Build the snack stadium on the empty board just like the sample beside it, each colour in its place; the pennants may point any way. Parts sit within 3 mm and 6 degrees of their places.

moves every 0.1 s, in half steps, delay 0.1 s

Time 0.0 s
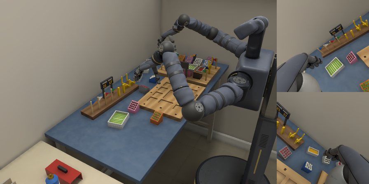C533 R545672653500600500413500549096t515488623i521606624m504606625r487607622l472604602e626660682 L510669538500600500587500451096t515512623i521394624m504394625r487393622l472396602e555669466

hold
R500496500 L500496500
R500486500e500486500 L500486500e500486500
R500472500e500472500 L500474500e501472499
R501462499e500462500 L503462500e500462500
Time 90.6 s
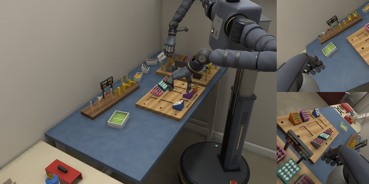C533 R561704705500600500459500409068t515506624i521588625m504589625r487589622l473589609e609591736 L548669513500600500589500455062t515491624i521415625m505415625r488415622l472412609e638612462

R524500544500532500500
R526500540500532500500
R529500541499532498500
R532502549500534500500
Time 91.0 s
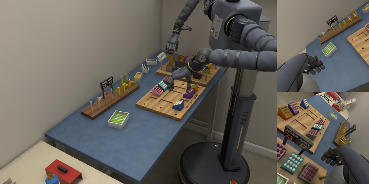C533 R567704714500600500438500421068t515506624i521588625m504589625r487589622l473589609e622591737 L548669513500600500589500455062t515491624i521415625m505415625r488415622l472412609e638612462

R538504557500542500500
R543504565500548500500
R551506569502554499500
R558508572502558499500
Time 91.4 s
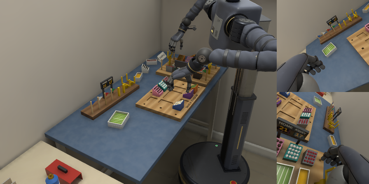C533 R577706729500600500413500451068t515506624i521588625m504589625r487589622l473589609e640594734 L548669513500600500589500455062t515491624i521415625m505415625r488415622l472412609e638612462

R562512574500560500500
R564514573500562500500e589532466
R567518570500562500500e584534463
R567522568500562500500e568530464
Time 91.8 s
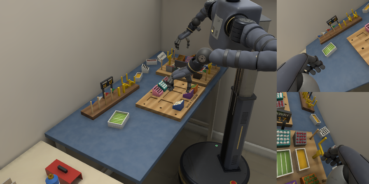C533 R589709743500600499401500490068t515506624i521588625m504589625r487589622l473589609e659600727 L548669513500600500589500455062t515491624i521415625m505415625r488415622l472412609e638611462

R568528565500560500500e557534467
R569534564502560499500e549536468 Le500500500
R565544554502554499500e538540473
R557548546502546499500e525544480 Le501506502
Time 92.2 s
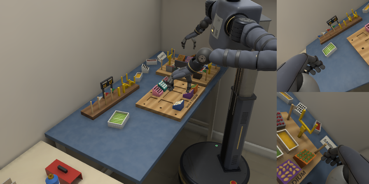C533 R606718757500600499407500538068t515506624i521588625m504589625r487589622l473589609e669608720 L548669513500600500589500455062t515491624i521415625m505415625r488415622l472412609e638612462

R539550531500532500500
R523550518500520500500
R509534509
R501512502502502499500
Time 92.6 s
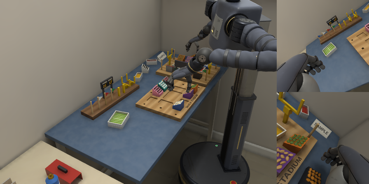C533 R610726761500600499413500550068t515506624i521588625m504589625r487589622l473589609e671617718 L548669513500600500589500455062t515491624i521415625m505415625r488415622l472412609e638612463

hold
hold
hold
hold
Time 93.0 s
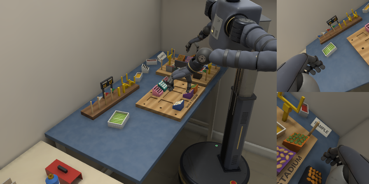C533 R610726761500600500413500550068t515506624i521588625m504589625r487589622l473589609e671617718 L548669513500600500589500455062t515491624i521415625m505415625r488415622l472412609e638612462

R500516503
R501532504500498500500
R502544503e508560480
R501548502e513578466
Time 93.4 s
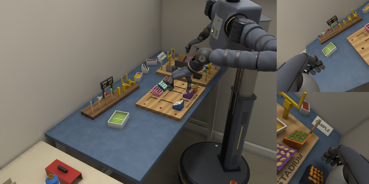C533 R610732761500600500413500549068t515506624i521588625m504589625r487589622l473589609e671625716 L548669513500600500589500455062t515491624i521415625m505415625r488415622l472412609e638612462

R502548499e509574467
R502540499t500504500i500496500m500496500r500496500l500496500e502558474
R500530500t500512500i500488500m500488500r500488500l500488500
R500522500t500512500m500488500r500488500
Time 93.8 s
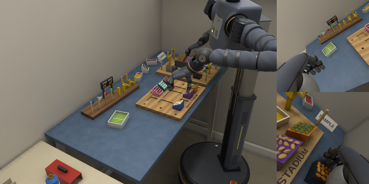C533 R611741761500600500413500549060t515509624i521584626m504585625r487585622l473584609e672638711 L548669513500600500589500455062t515491624i521415625m505415625r488415622l472412609e638612462

Rt500501500i499500500m501500500r500495500l500497500
Rt500504500i499500500m500502500r500499500l500501500
Rt501511499i500497500m500501500r500499500l500501500
Rt501515498i500492499m500496499
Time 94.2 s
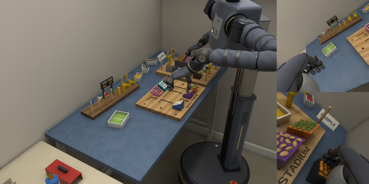C533 R611743761500600500413500549051t516515625i521581626m504581625r487579622l473579609e672640710 L548669513500600500589500455062t515491624i521415625m505415625r488415622l472412609e638612462

Rr500498500
Rt500514498i500490499m500495499r500497499l500497500
R498494501m500495500
R500464500
R499428498
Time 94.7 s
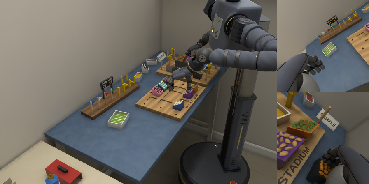C533 R611741761500600500413500549049t516515624i521580625m504580625r487579621l473577609e673636711 L548669513500600500589500455062t515491624i521415625m505415625r488415622l472412609e638612462

R489402491500494500500
R475394478500484500500
R452410456500468500500
R429432435498454501500
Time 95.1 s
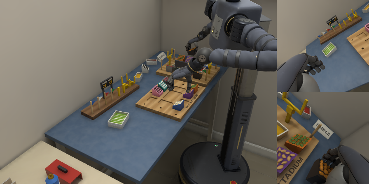C533 R607721758500600500409500541049t516515624i521580625m504580625r487579621l473576609e675616715 L548669513500600500589500455062t515491624i521415625m505415625r488415622l472412609e638612462

R419448423498448501500e486480515
R419460420500446500500e474480526
R419468417500444500500
R420470415498444501500
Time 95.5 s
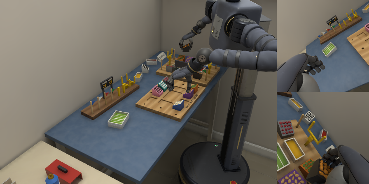C533 R590710741500600500400500502049t516515624i521580625m504580625r487579621l473576609e669612720 L548669513500600500589500455062t515491624i521415625m505415625r488415622l472412609e638612462

R423472412498444501500
R425476411500444500500
R426478410500444500500
R430480408498444501500
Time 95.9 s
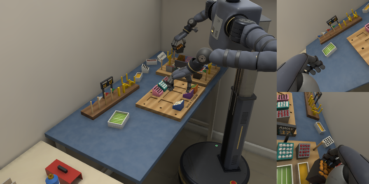C533 R573704722500600500408500460049t516515624i521580625m504580625r487579621l473576609e657612728 L548669513500600500589500455062t515491624i521415625m505415625r488415622l472412609e638612463

R431482406498444501500
R433482405500444500500t499514498r501498500
R436484403500442500500
R438486402500442500500
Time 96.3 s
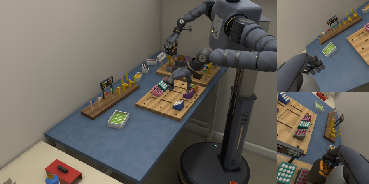C533 R558700701500600500434500425049t516515624i521580625m504580625r488579621l473576609e635613737 L548669513500600500589500455062t515491624i521415625m505415625r488415622l472412609e638612463

R438488399498444501500
R442488397498444501500
R446490396500444500500
R448492395500444500500
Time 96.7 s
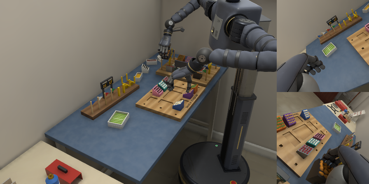C533 R543698676500600500477500403049t515515624i521580625m504580625r488579621l473576609e604612738 L548669513500600500589500455062t515491624i521415625m505415625r488415622l472412609e638612463

R449494394499444498500
R453494391499442498500
R454496390498442501500e363502428
R456498389498444501500e370502413
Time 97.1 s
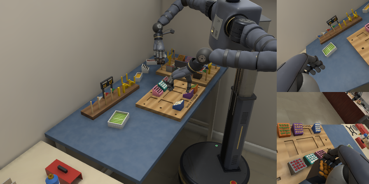C533 R532697652501600500521500402049t515515624i521580625m504580625r488579621l473576609e572612725 L548669513500600500589500455062t515491624i521415625m505415625r488415622l472412609e638612462

R459500387500444500500e381512401
R464504386501444502500e393516390
R465506385500444503500e405518379
R466510387498446501500e422524372 Le500496497
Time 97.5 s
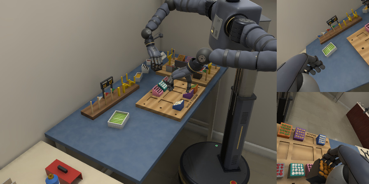C533 R525698631500600501555500417049t515515624i521580626m504580625r488579621l473576609e548615701 L548669513500600500589500455062t515491624i521415625m505415625r488415622l472412609e638613463

R472516395498450501500e436530369
R479522407498456501500
R486530432501466502500
R490532455501478502500
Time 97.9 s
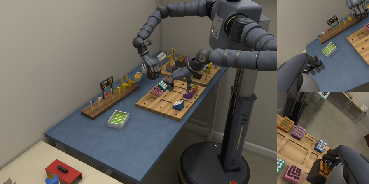C533 R519702608500600500581499442049t515515624i521580625m504580625r488579621l473576609e538622675 L548669513500600500589500455062t515491624i521415625m505415625r488415622l472412609e638611462

R495520479
R499506496498498501500
R500500503
hold
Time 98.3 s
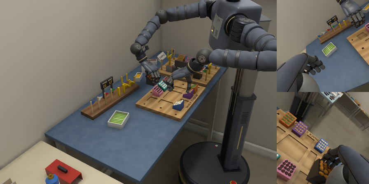C533 R518705604500600500585500448049t515515624i521580625m504580625r488579621l473576609e537625671 L548669513500600500589500455062t515491624i521415625m505415625r488415622l472412609e638611462

hold
hold
R500502500e498500497 L500504500e500508500
R501512502e497508500 L500514500e502520499
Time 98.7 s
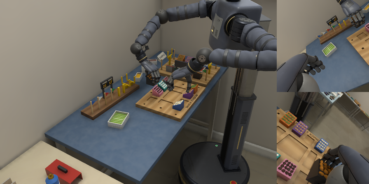C533 R518706604500600500585500448049t515515624i521580625m504580625r488579621l473576609e537625671 L548669513500600500589500455062t515491624i521415625m505415625r488415622l472412609e638612462

R501528502e497526500 L500528500e502532499
R501542502e499544498 L501542502e500540500
R500550500e501550494 L500550500e499540498
R500542500e499540496 L500542500e497532500
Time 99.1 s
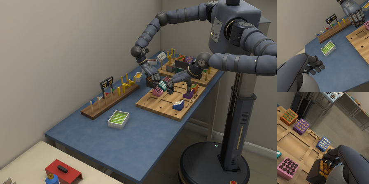C533 R518714604500600500585500448049t515515624i521580625m504580625r488579621l473576609e537633671 L548678513500600500589500455062t515491624i521415625m505415625r488415622l472412609e638620462

R500536500e498538497 L500536500e499532498
R500536500e499538498 L501538502e500538500
R501534502t501514498r500498500e499536498 L501534502e500538500
R500530500e499532498 L500530500e500532500
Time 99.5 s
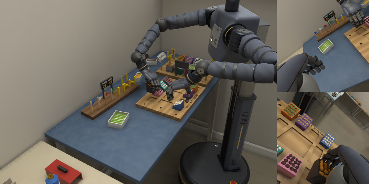C533 R518722604500600500585500448049t515515624i521580625m504580625r488579621l473576609e537641671 L548685513500600500589500455062t515491624i521415625m505415625r488415622l472412609e638627462

R500530500e499532498 L500530500e500532500
R500530500e499532498 L500530500e500532500
R501530502e498530501 L500530500e502532499
R501530502e498532501 L501530502e502536499
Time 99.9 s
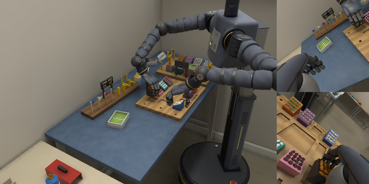C533 R518729604500600500585500448049t516515624i521580626m504580625r488579622l473576609e537648671 L548692513500600500589500455062t515491624i521415625m505415625r488415622l472412609e638634462

R500524500e498530501 L501524502e503538500
L500510500
hold
hold
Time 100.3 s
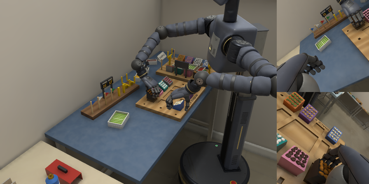C533 R518732604500600500585500448049t516515624i521580626m504580625r488579622l473576609e537651671 L547696513500600500589500455062t515491624i521415625m505415625r488415622l472412609e638639463

hold
hold
hold
R500504500502498499500
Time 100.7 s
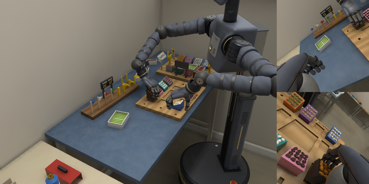C533 R518733604500600500585500448049t516515624i521580626m504580625r488579622l473576609e537651671 L548696513500600500589500455062t515491624i521415625m505415625r488415622l472412609e638639462

R500508500
R502510499
R502508499
R502508499501498502500
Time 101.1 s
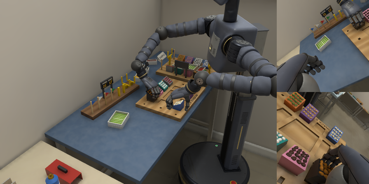C533 R518734604500600500586500448049t516515624i521580626m504580625r488579622l473576609e537653670 L548696513500600500589500455062t515491624i521415625m505415625r488415622l472412609e638639462

R500508500
R500510500
R500510500
R500508500
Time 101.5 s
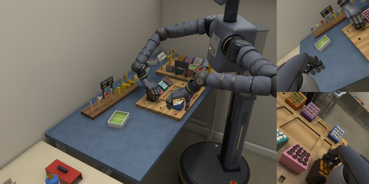C533 R518737604500600501586501449049t516515624i521580625m504580625r488579622l473576609e537654669 L548696513500600500589500455062t515491624i521415625m505415625r488415622l472412609e638639462

R501508502
R501510502
R500508500
R500504500
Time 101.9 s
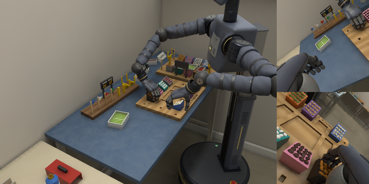C533 R518738604500600501586501449049t516515624i521580625m504580625r488579622l473576609e537655668 L548696513500600500589500455062t515491624i521415625m505415625r488415622l472412609e638639462

R501504502
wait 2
R500498500
R500492500
R500490500
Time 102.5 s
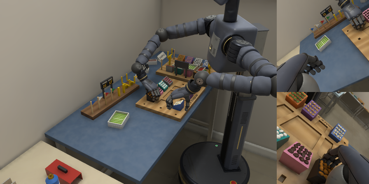C533 R518738604500600501586501449049t516515624i521580626m504580625r488579622l473576609e537655669 L548696513500600500589500455062t515491624i521415625m505415625r488415622l472412609e638639462

R501490502
R501492502
hold
hold
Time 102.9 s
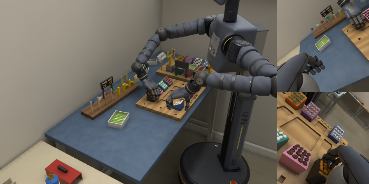C533 R518736604500600501586501449049t516515624i521580626m504580625r488579622l473576609e537654669 L548696513500600500589500455062t515491624i521415625m505415625r488415622l472412609e638639462

hold
R498496497505498494500
R497494495512498486500
R495492493514500485500
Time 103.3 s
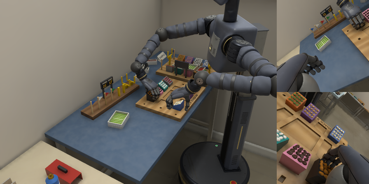C533 R518735604506600507586498450049t516515624i521580626m504580625r488579622l473576609e537655665 L548696513500600500589500455062t515491624i521415625m505415625r488415622l472412609e638639462

R495492493515500487500t499514498i499491499m501496499
R497494495515498487500
R495494496515498487500
R495494496515500487500
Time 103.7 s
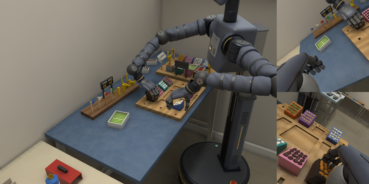C533 R517734603515598516587495450049t515515624i520580625m505580625r488579622l473576609e537657654 L548696513500600500589500455062t515491624i521415625m505415625r488415622l472412609e638639462

R497494495514500488500
R498498497509498491500
hold
hold
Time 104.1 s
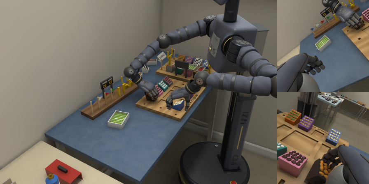C533 R517733603521595523586493450049t515515624i520580625m505580625r488579622l473576609e538659646 L548696513500600500589500455062t515491624i521415625m505415625r488415622l472412609e638639462

hold
hold
R500498500
R500500500
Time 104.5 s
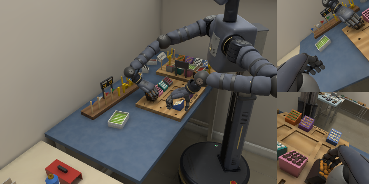C533 R517733603521595523587493450049t515515624i520580625m505580625r488579622l473576609e538659646 L548696513500600500589500455062t515491624i521415625m505415625r488415622l472412609e638639462

R500506500498500501500t501514498
R501510502
R501512502498498501500
R500512500
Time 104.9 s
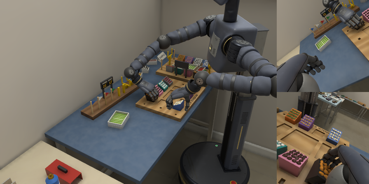C533 R517735603520595522587493451049t516515624i520580625m505580625r488579622l473576609e538660646 L548696513500600500589500455062t515491624i521415625m505415625r488415622l472412609e638639462

R500510500
R500508500
R500510500
R500512500
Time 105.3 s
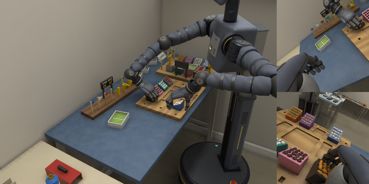C533 R517737603520596522587493451049t517516624i520580626m505579625r488579622l473576609e539661644 L548696513500600500589500455062t515491624i521415625m505415625r488415622l472412609e638639462

R500512500
R500510500
R499506498t497514498r499498500
hold
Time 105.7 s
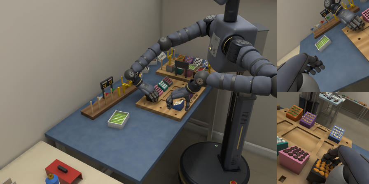C533 R517738603520596522587493451049t517516624i520580626m505580625r487579622l473576609e539662644 L548696513500600500589500455062t515491624i521415625m505415625r488415622l472412609e638639462

R499500498
hold
hold
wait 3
R500500500
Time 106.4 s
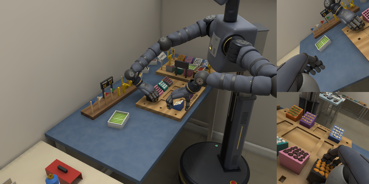C533 R517738603520596522587493451049t517516624i520580626m505580625r487579622l473576609e539662644 L548696513500600500589500455062t515491624i521415625m505415625r488415622l472412609e638639462

Rt496514498i500491499r501497500
R499500498
hold
Rt497510499i500493500m500497500r500498500
Rt499503500i500498500m500499500r500499500
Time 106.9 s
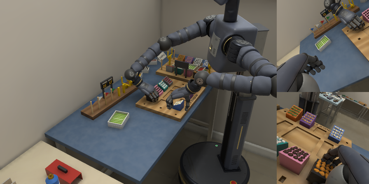C533 R517738603520596522587493451050t517515624i520580626m505580625r488579622l473576609e539662645 L548696513500600500589500455062t515491624i521415625m505415625r488415622l472412609e638639462

Rt500499500i500501500m500501500r500501500l500501500
Rt500498500i500502500m500502500r500503500l500503500
Rt500497500i500503500m500504500r500504500l500504500
Rt500495500i500504500m500505500r500506500l500506500
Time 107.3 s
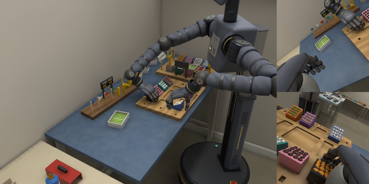C533 R517738603520596522587493451055t517513625i521583626m505583625r487582622l473579609e539662644 L548696513500600500589500455062t515491624i521415625m505415625r488415622l472412609e638639462

Rt499495500l500506500
Ri500501500m499501500
hold
Rt499500500l500502500
Rl500502500
Rl500502500
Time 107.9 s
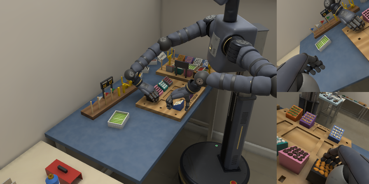C533 R517738603520596522587493451061t515509625i521585626m504585625r487586622l472587609e539662644 L548696513500600500589500455062t515491624i521415625m505415625r488415622l472412609e638639462

hold
R500492500
R500462500
R498434504500504500500
R497422527498518501500
R497426551497534502500t500496500i500503500m500504500r500503500l500504500e488442619
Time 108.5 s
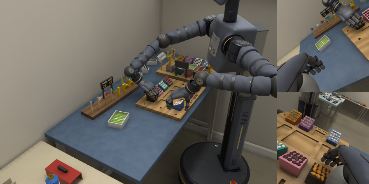C533 R517726605520596521584494446061t515509625i521585626m504585625r487586622l472587609e536654655 L548696513500600500589500455062t515491624i521415625m505415625r488415622l472412609e638639462

R493446573496550505500e506450643
R494468588496560505500m500503500e522466649
R493482591496562505500e537478643
R493486591496562505500e553480634
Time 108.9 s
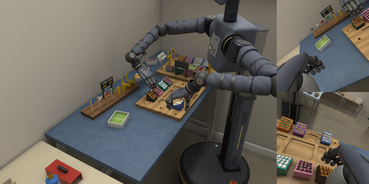C533 R515718620522597511560495420068t515505625i521588626m504588625r487588622l472591609e541646686 L548696513500600500589500455062t515491624i521415625m505415625r488415622l472412609e638639462

R494488588498564504500e561482621
R495492589499564506500e569482611
R496496588500562507500e577484602
R495494589500562507500e581484590
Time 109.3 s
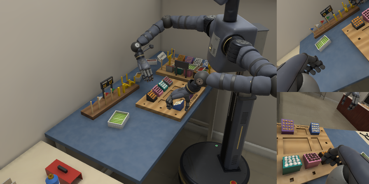C533 R514716639520598499516496401068t515505625i521588626m504588625r487588622l472591609e556642711 L548696513500600500589500455062t515491624i521415625m505415625r488415622l472412609e638639463

R495496589502562506500e581486577
R495498587503562505500e582484567
R495500587503562505500e579484557
R495500587505562507500
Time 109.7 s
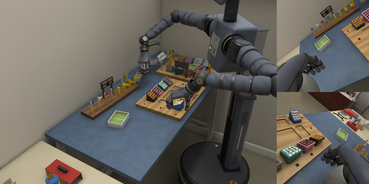C533 R512715658513599492469497405068t515505625i521588626m504588625r487588622l472591609e574638727 L548696513500600500589500455062t515491624i521415625m505415625r488415622l472412609e638639462

R495502587505562507500
R495504587505562504500
R495506587507562503500
R494506585507562503500
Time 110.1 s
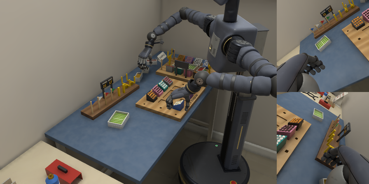C533 R511716680505600492425498434068t515505625i521588626m504588625r487588622l472591609e590637734 L548696513500600500589500455062t515491624i521415625m505415625r488415622l472412609e638639462

R493508583507562503500
R493510583507562503500
R494512585506562501500
R494516585507562500500
